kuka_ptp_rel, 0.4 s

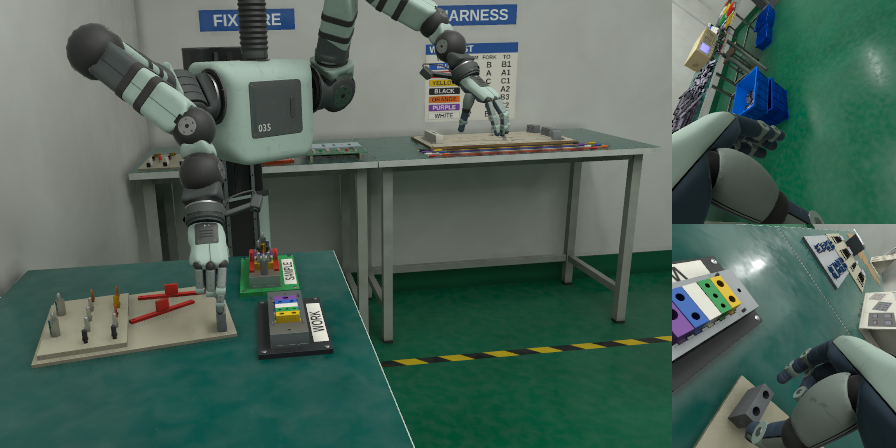R joints 129 52 24 103 43 20 -18, 522 -406 53, -1 0 -100, 87 -50 -1, 27, tips 12 12 105, 13 66 105, 6 36 62, -8 34 55. L joints 157 -15 -38 121 -40 -6 -5, 481 289 236, 0 0 -100, -100 0 0, 81, tips 13 10 103, 18 -89 104, 3 -89 105, -11 -90 102. Torso joints 687. Base. Camera 1299 -836 416, -73 63 -27, 66 75 -3

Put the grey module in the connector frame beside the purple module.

R: PTP_REL {A1 -2.81, A2 -0.37, A3 -0.23, A4 -0.89, A5 -2.33, A6 1.24, A7 -0.12}
R: GRIP(27.2)
